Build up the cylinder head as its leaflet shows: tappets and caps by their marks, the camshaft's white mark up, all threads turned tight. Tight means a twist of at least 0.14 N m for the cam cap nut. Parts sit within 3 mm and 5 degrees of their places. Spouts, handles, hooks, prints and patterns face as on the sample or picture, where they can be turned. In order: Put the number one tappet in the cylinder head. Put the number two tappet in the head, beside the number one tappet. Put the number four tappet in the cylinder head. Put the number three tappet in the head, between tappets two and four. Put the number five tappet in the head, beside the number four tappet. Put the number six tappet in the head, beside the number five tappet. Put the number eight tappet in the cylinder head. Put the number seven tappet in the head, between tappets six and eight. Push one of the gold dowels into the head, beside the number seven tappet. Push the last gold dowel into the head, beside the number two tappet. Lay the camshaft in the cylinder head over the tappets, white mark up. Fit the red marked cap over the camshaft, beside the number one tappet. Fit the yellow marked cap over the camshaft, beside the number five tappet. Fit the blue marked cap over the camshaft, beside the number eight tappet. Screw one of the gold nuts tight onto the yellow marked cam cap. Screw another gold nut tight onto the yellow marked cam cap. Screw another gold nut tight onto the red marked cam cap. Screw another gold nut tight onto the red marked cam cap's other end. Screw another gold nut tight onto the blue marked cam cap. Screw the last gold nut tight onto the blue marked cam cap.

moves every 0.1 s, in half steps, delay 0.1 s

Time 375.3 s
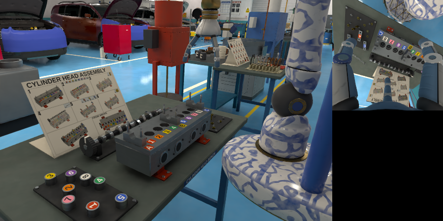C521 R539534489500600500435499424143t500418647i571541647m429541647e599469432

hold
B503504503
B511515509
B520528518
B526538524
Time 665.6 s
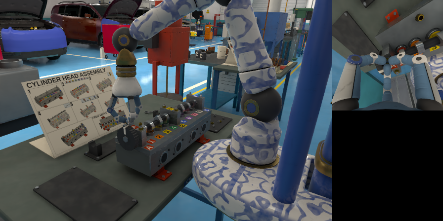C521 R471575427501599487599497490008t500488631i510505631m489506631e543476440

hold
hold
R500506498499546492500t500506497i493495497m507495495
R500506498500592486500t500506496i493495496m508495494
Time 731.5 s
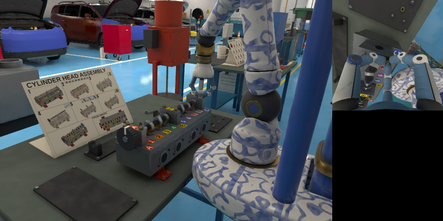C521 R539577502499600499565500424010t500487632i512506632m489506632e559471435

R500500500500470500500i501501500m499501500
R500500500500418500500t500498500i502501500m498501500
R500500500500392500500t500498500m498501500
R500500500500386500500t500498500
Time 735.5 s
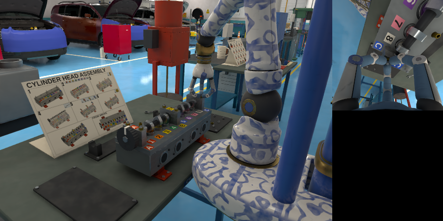C521 R540577502500600500424500565008t500489632i510507632m489505632e562471436

R500498500500556500500
R500498500500556500500
R500498500500556500500
R500498500500556500500i475482470
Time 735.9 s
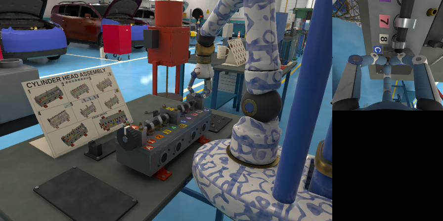C521 R540577502500600500457500590008t500489632i510507632m489505632e561471436

R500498502500556500500
R500498500500556500500
R500500500500558500500
R500500500500558500500
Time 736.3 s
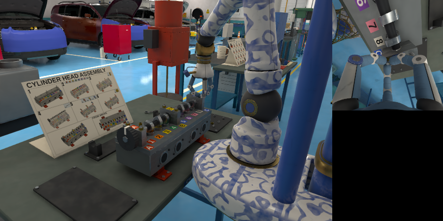C521 R540577502500600499497501600008t500489632i510507632m489505632e561471436

R500500500500498500500
hold
hold
hold
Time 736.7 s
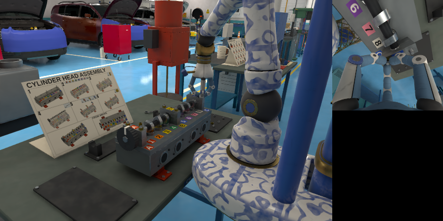C521 R540577502500600499507501600008t500489632i510507632m489505632e561471436

hold
R500500500500510500500
R500498500500520500500
R500498500502524500500
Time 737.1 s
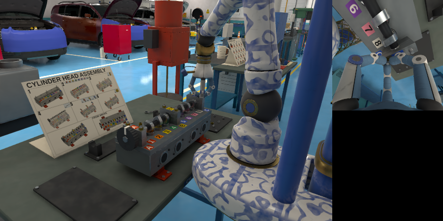C521 R540577502500600499512501599008t500489632i510507632m489505632e561471436

R500498500502524500500
R500498500500516500500
hold
Ri475482470m528487469
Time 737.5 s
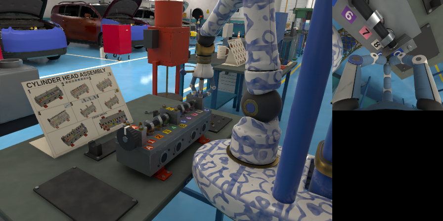C521 R540577502500600500525500597008t500489632i510507632m490505632e561471435

hold
R500498500500504500500
R500498500500512500500
R500498500500520500500
R500498500500524500500
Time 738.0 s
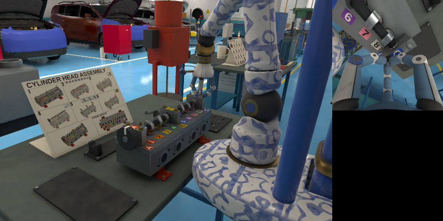C521 R540577502500600500529501596008t500489632i510507632m490505632e561471435

R500498500500522500500
R500498500500514500500
hold
hold
